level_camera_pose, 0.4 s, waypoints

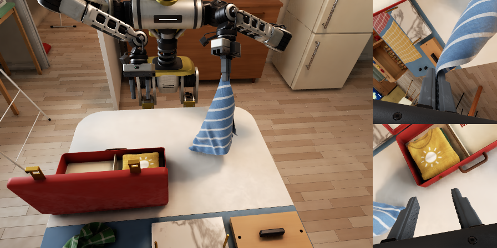R -156 583 772, 5 84 -54, -97 16 16, 49. L 150 459 722, 3 78 -62, 69 43 58, 2. Base. Camera 841, 2 68 73, 100 -3 0
R461646443505584446403516516049 L538615431503578438569543558002 B500500500

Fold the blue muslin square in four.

R461651443505577436401510504049 L537608429508569428585533542003
